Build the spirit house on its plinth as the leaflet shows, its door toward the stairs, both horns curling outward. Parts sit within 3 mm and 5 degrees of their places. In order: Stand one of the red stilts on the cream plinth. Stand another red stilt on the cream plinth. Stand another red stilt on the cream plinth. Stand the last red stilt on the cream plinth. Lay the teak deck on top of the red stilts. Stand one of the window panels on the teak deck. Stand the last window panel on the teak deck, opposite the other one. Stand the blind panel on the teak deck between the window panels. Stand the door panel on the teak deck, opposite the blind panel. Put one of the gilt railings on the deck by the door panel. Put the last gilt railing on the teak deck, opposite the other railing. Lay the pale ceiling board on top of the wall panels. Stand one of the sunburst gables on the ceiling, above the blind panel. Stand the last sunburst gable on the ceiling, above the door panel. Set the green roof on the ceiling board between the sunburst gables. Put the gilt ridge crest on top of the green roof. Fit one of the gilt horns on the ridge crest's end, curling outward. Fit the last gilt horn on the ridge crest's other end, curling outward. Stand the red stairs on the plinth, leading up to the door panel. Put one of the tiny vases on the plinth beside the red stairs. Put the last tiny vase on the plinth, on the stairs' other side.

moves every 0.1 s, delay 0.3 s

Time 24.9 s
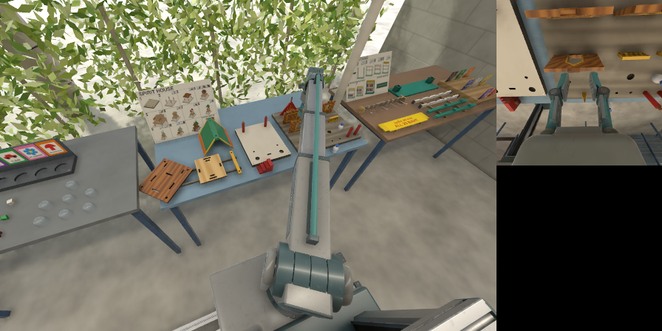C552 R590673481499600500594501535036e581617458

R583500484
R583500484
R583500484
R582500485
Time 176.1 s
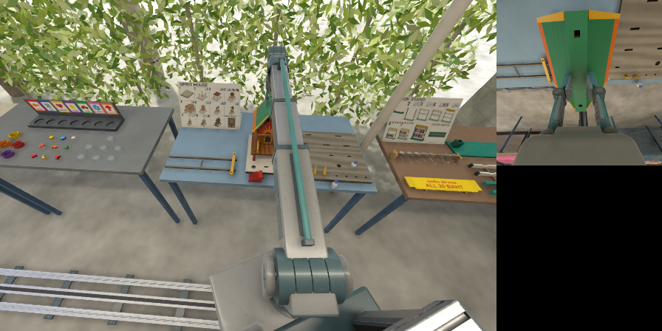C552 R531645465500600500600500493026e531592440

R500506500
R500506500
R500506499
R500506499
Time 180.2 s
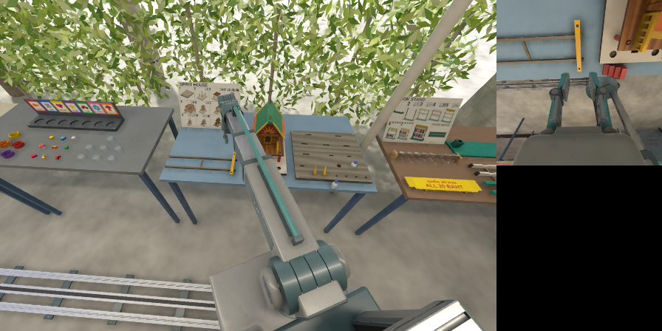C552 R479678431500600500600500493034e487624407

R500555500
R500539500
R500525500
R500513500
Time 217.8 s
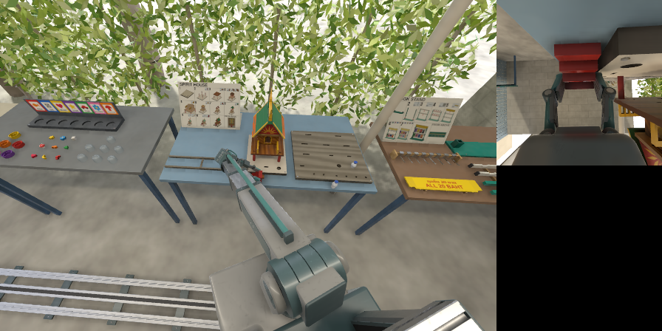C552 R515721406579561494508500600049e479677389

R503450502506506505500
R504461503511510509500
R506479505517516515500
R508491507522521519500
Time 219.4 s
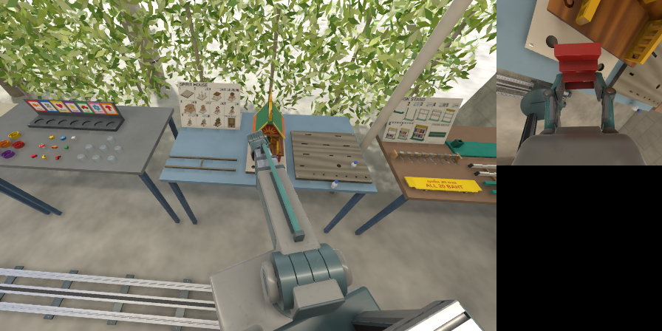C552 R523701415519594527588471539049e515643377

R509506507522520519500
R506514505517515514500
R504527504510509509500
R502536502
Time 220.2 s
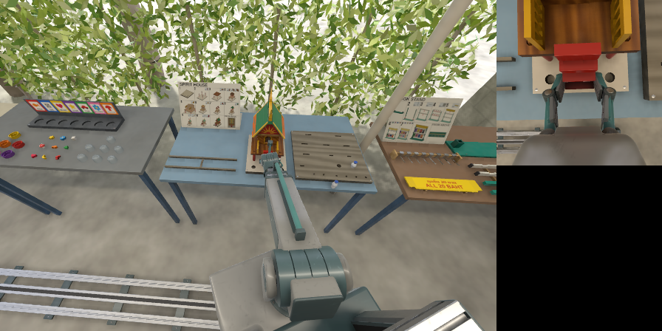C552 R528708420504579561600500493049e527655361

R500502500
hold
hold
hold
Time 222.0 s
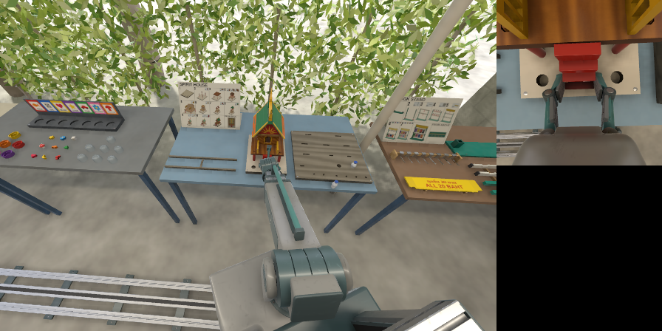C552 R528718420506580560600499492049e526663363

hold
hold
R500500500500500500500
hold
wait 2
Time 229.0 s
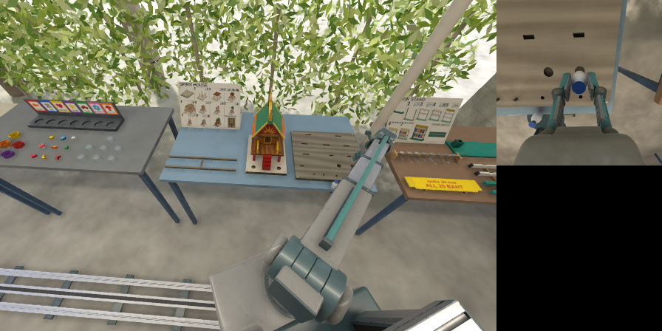C552 R655704427501597526600500494028e638648393

R421489500500500500500
R417496499
R416499499
R416500499
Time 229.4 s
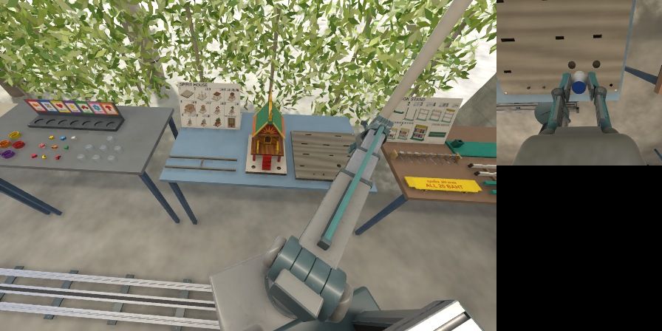C552 R640690425502597526600500494028e627633390

R416501499
R416501499
R417500499
R416500499
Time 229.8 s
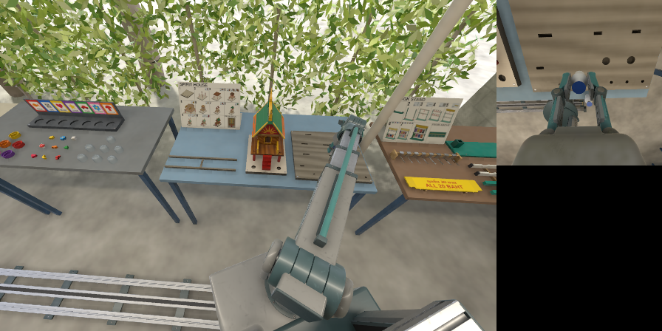C552 R612689425502597526600500493028e602632388

R416500499
R416500499
R417500499
R417500499
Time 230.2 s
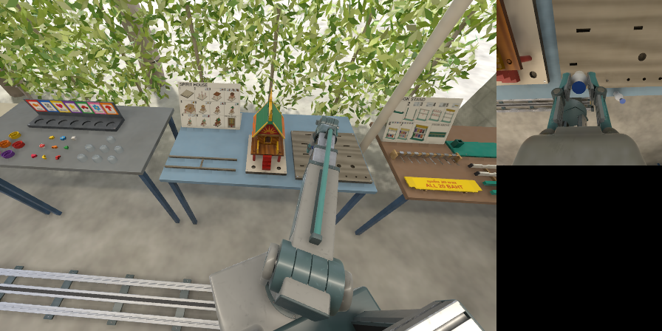C552 R583689424502597526600500493028e577632386

R416500499
R416500499
R416500499
R417501499
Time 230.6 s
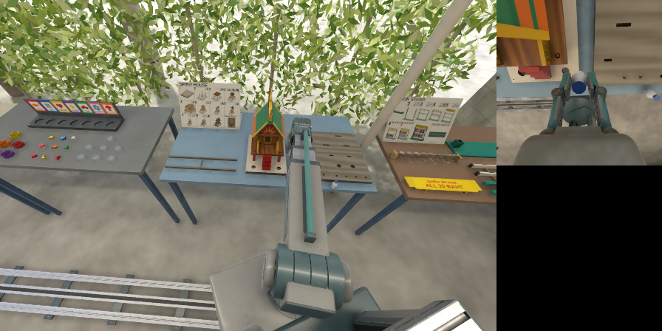C552 R559689424502597526600499493028e553632385

R422507499
R430517499
R449536499
R468553500
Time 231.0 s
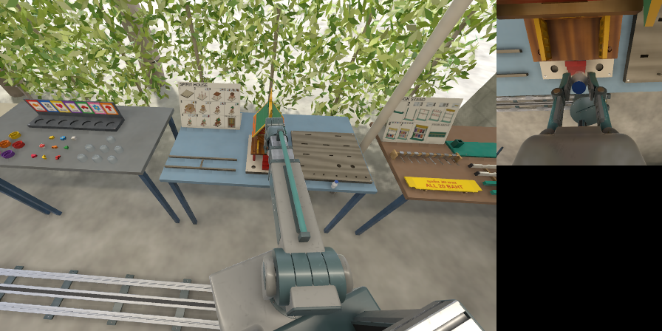C552 R530689424502597526600499493028e530632384

R485558500
R494553500
R499539500
R500525500
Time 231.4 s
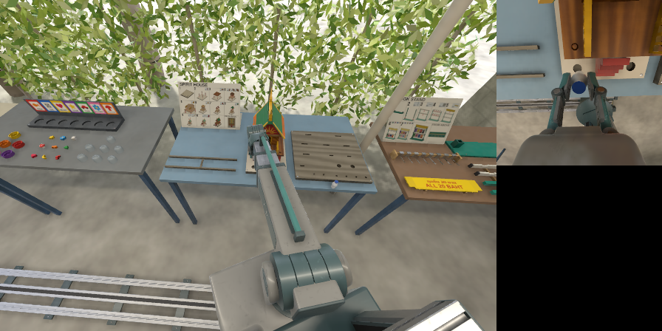C552 R511699423502597526600500493028e514640384

R501513500
hold
hold
R500500500
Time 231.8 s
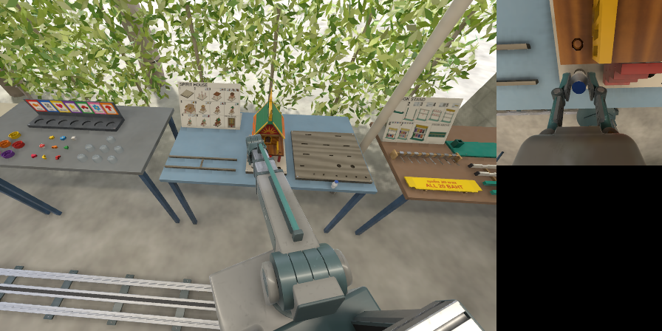C552 R509715424502597526600500494028e512653385

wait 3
R500501500
R500503501
R500505501
R500506501
R500506500
R500506500
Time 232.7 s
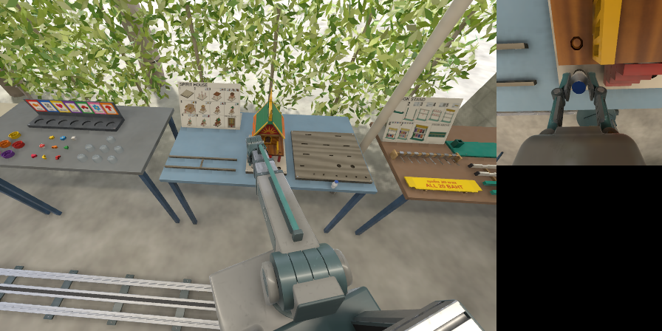C552 R509716423502597526600500494028e513655385

R500506500
R500507500
R500507500
R500507500
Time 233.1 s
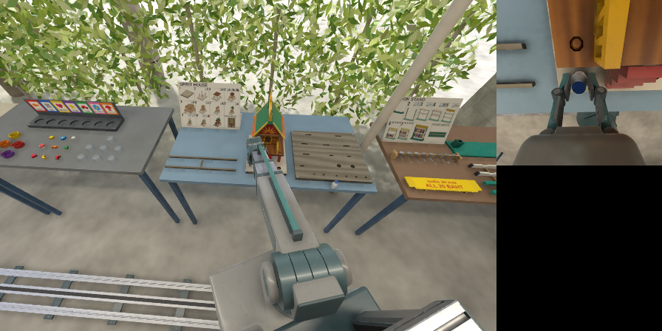C552 R509718424502597526600500494028e513656385

R500505500
hold
R500500500
hold
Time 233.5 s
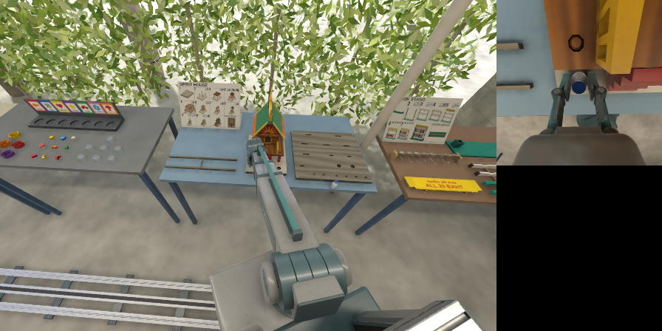C552 R509720424502597526600500494028e513658385

hold
hold
hold
hold
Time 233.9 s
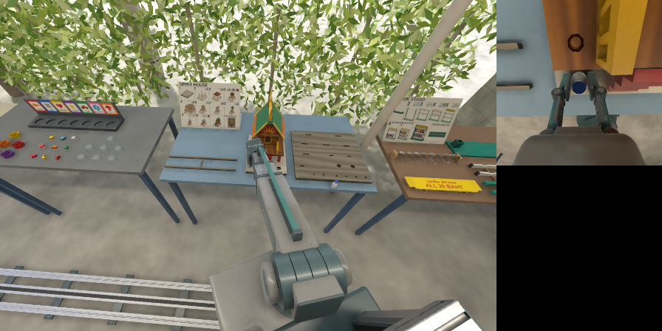C552 R509721424502597526600500493028e513658385

R500500500500500500516
hold
hold
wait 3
R500498500
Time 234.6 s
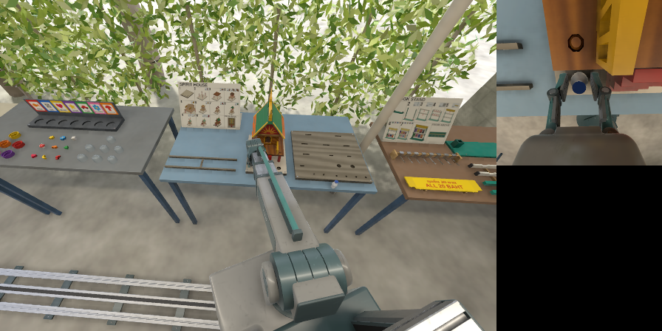C552 R509721424502597526600500493044e513658385

R500491500
R500480500
R500466500
R504456499500500500504
R513455496
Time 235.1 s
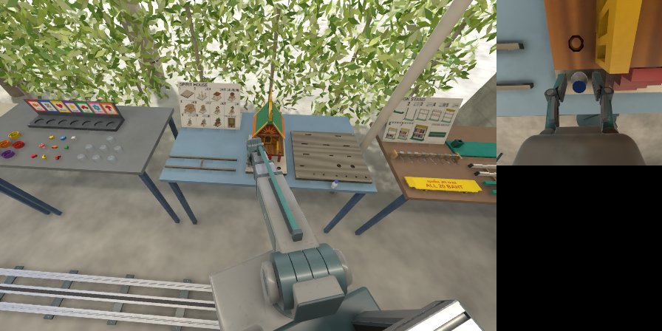C552 R509720424502597526600500493045e513658385

R528462492
R547476487
R562488482
R572496480
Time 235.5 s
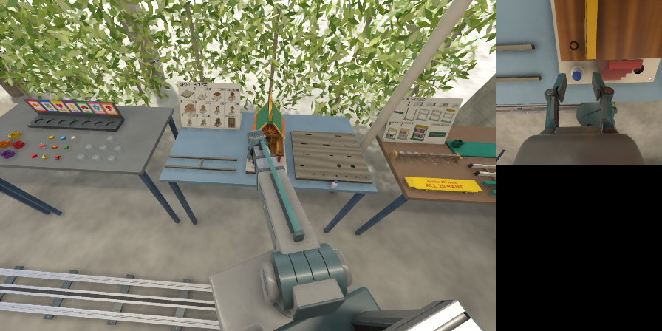C552 R511707423502597526600500493045e514647385

R576499478
R577500478
R577500478
R577500478
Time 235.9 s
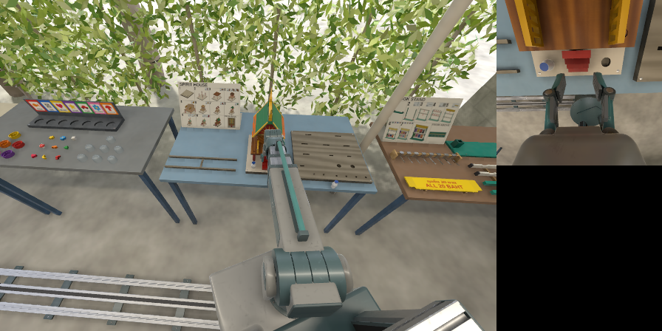C552 R529701418501597526600500494049e529642379

R577500478
R577500478
R578501478
R578501478
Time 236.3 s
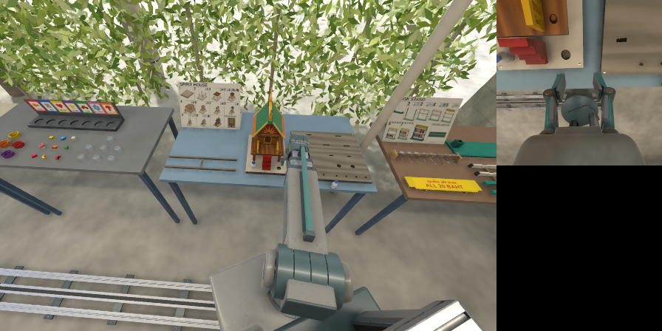C552 R555701411501597526600501494049e550641372

R578500478
R577500479
R576501479
R573505480
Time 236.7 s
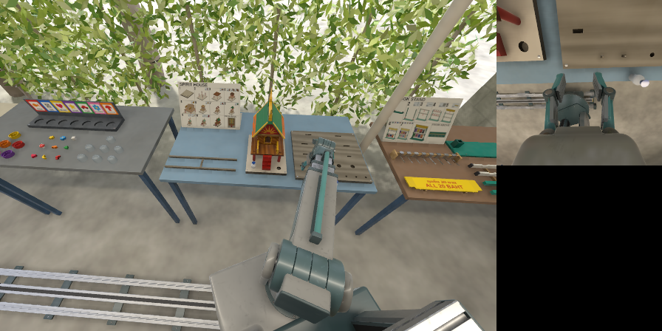C552 R584701402501596526600501494049e572641365

R566510482
R549521486
R531529491
R515528496
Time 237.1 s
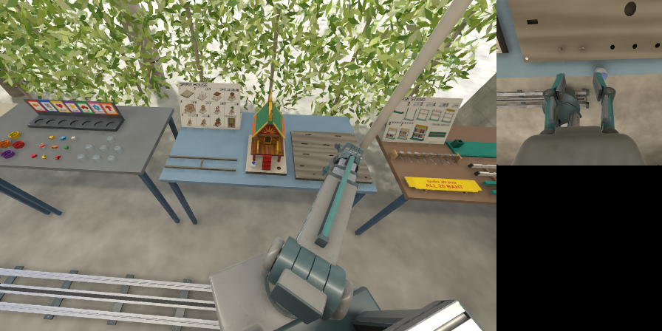C552 R607701396501596526600501494049e593642360

R506520499
R502511499
hold
hold
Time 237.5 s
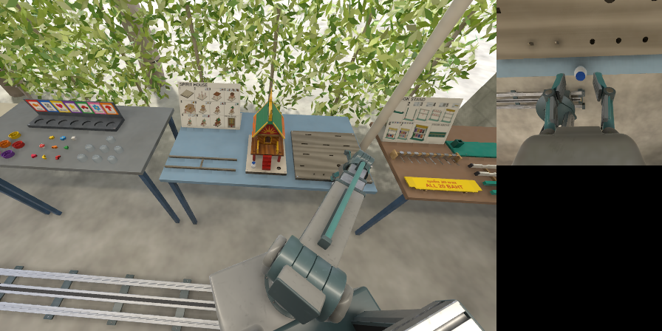C552 R620709392501597526600501494049e604649358

hold
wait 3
R499508501
R499515501
R500523501
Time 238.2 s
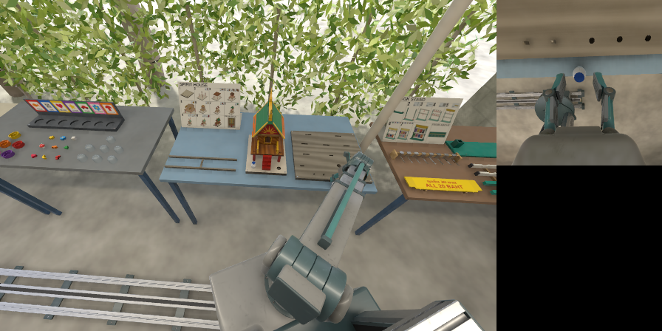C552 R621712392502597526600500494049e605651358

R500524500
R500522500
R500517500
R500510500
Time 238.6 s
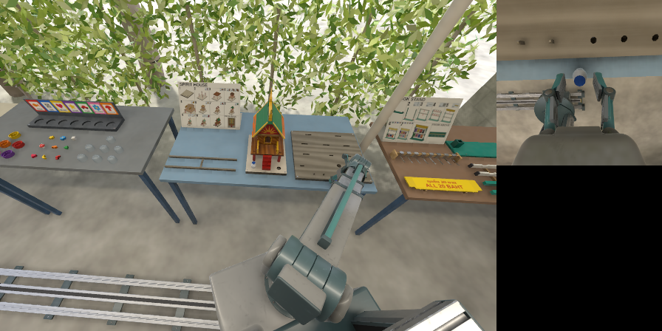C552 R620717392502597526600500494049e605654359

R500505500500500500477
hold
hold
hold
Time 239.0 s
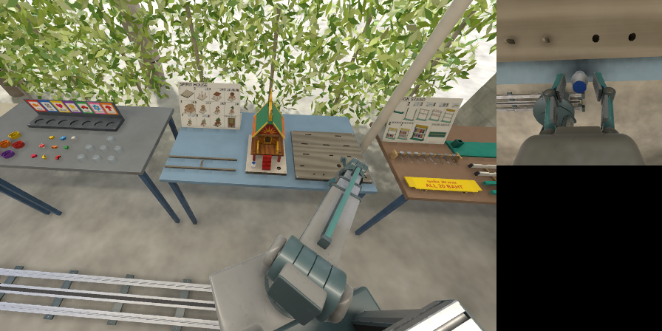C552 R620722392502597526600500493049e605660359

hold
hold
R500499500
R500491500
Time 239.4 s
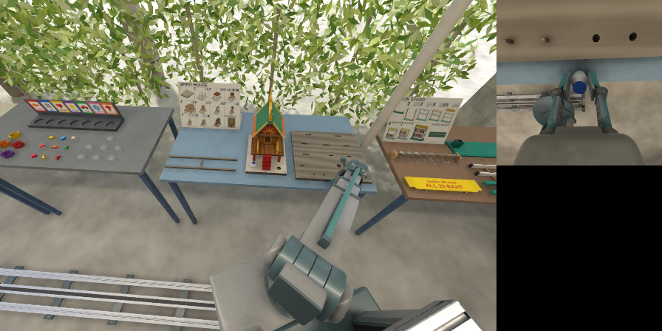C552 R620723392502597526600500493031e605660359

R499482500
R493474502
R485472506
R468478513
R451486520
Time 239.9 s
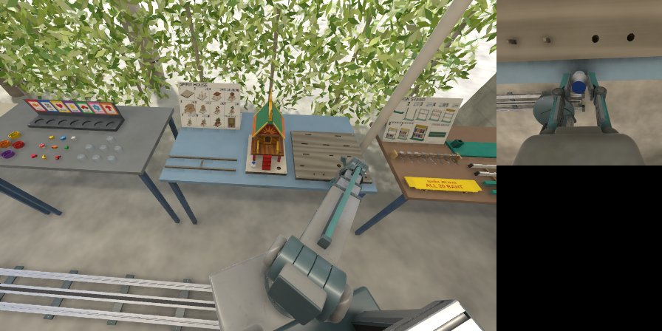C552 R620720392502597526600500493028e605658359

R437493525
R430495527
R427496528500500500500
R426496528
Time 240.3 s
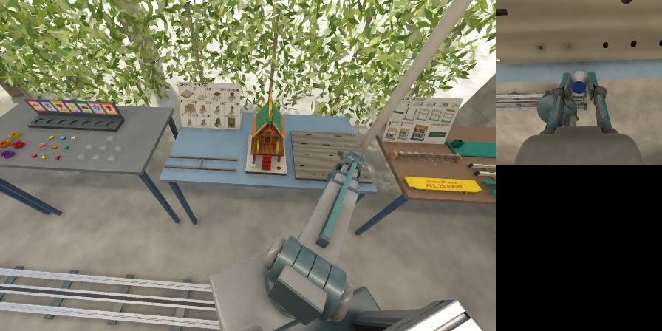C552 R612713396502597526600500493028e597651361

R425496529
R425496529
R426495529
R428496528
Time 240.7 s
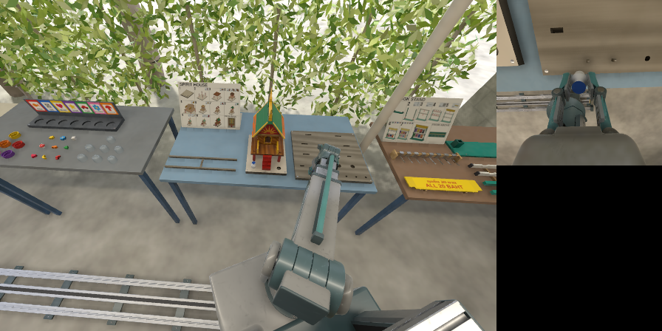C552 R588711405502597525600499493028e577650368

R435496525
R444499522
R462507515
R478516509
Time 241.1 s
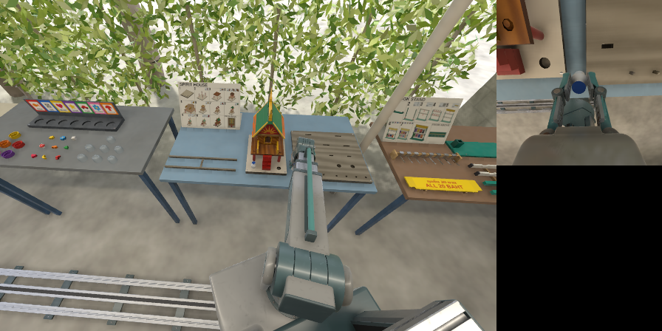C552 R563710415503597526600499493028e556649377

R491519503
R497517501
R499511500
hold
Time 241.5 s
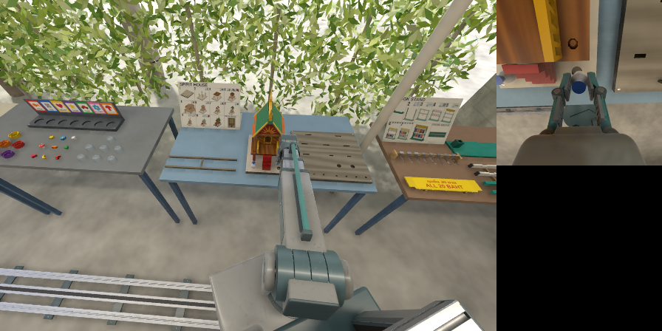C552 R548710421502597526600499493028e544650382

hold
hold
hold
hold
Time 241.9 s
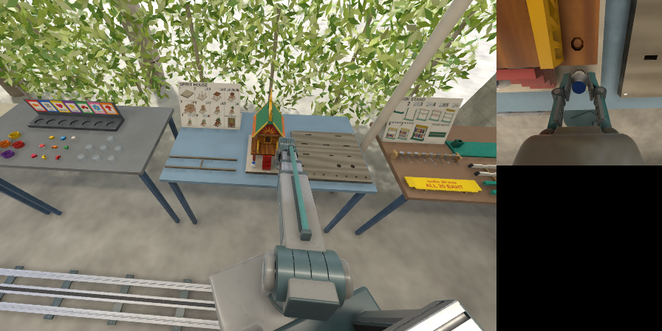C552 R547716421502597526600500493028e543654382

hold
R500501500
R500503500
R500505500
R500506500
R500506500
R500507499
R500507499
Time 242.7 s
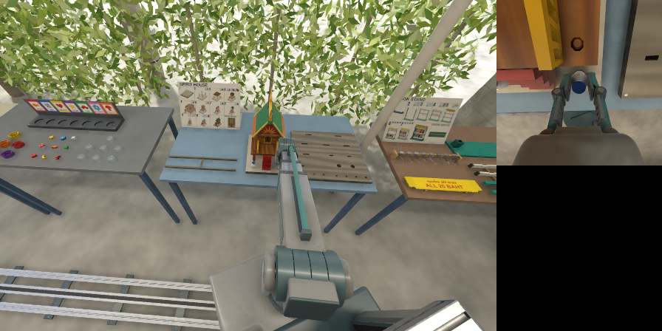C552 R547717421502597526600500493028e543655382

R500506500
R500506500
R500506500
R500505500
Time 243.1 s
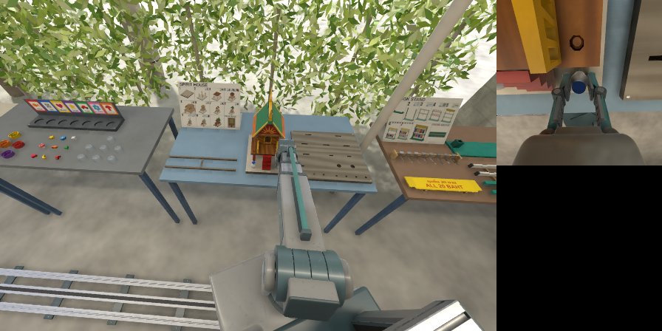C552 R547719421502597526600500493028e543657382

hold
hold
R500502500500500500516
hold
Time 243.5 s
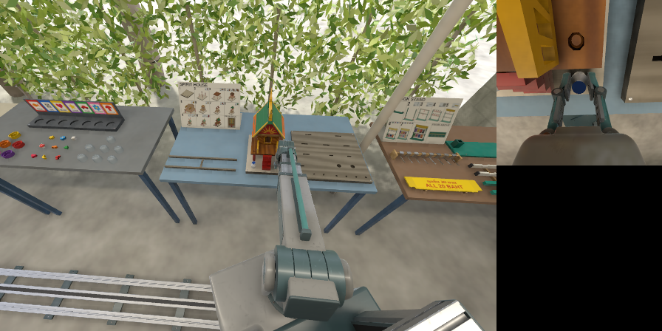C552 R547721421502597526600500493028e543658382

hold
hold
hold
hold
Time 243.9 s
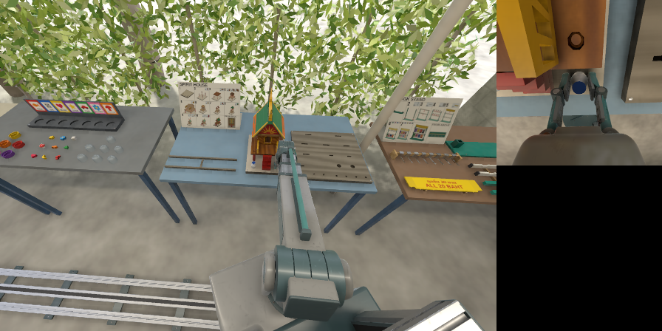C552 R547721421502597526600500493030e543659382

R500496500
R500488500
R501476499500500500516
R503464497
R512459489
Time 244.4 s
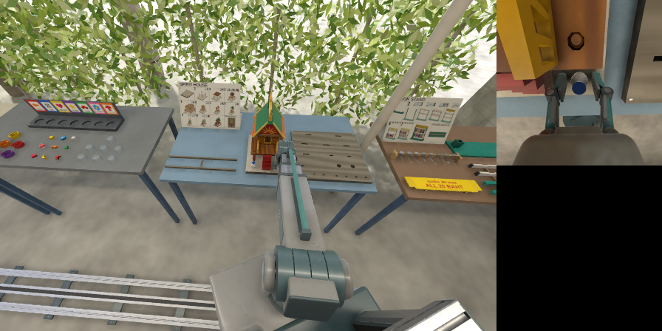C552 R547721421502597526600500493044e543658382

R526461477
R540465464
R550468455
R550471454
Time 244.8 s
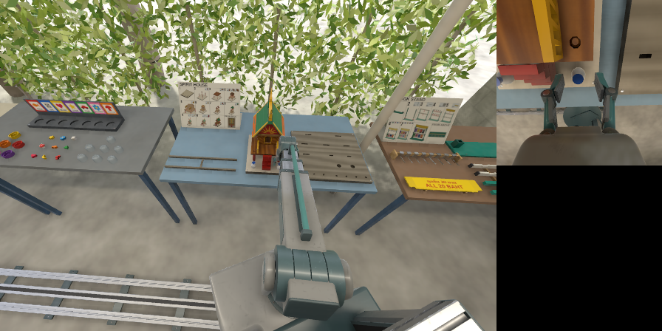C552 R548711420502597526600500493059e544650381

R545475458
R535481468
R524487478
R514493487
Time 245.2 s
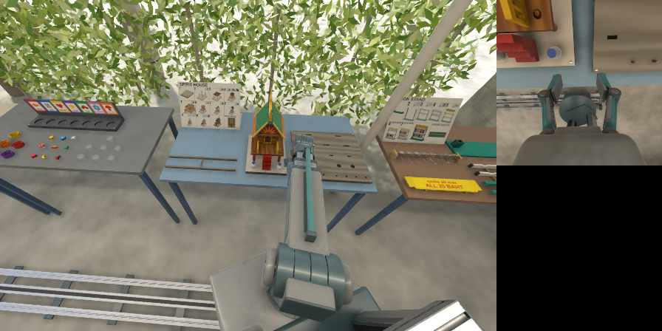C552 R560701409501597526600500493060e556640368

hold
hold
hold
hold
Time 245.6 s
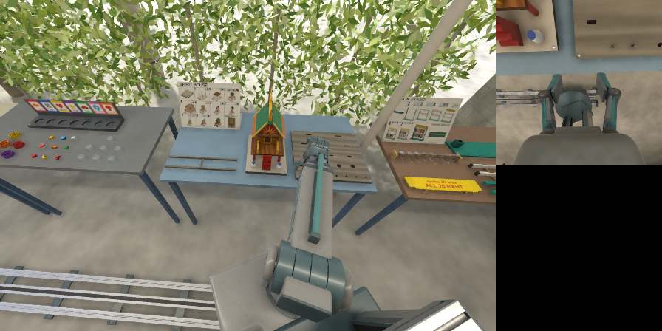C552 R572694398501596526600500493060e563636359

hold
R500499500
hold
hold
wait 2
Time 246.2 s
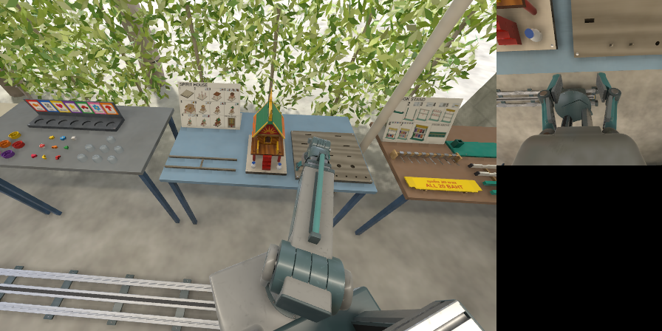C552 R573694397502597526600500493060e564635359

hold
hold
hold
hold
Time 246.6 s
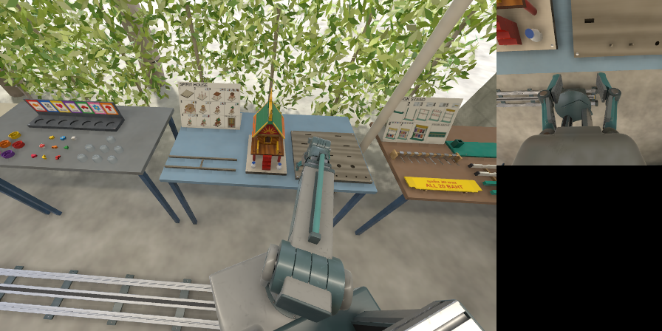C552 R573694397502597526600500493060e564635359

hold
hold
hold
hold
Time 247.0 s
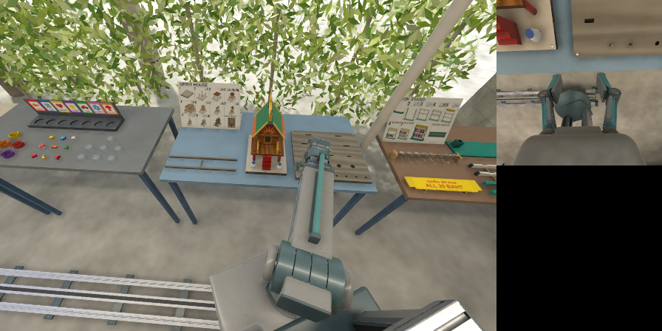C552 R573694397502597526600500493060e564635359

done
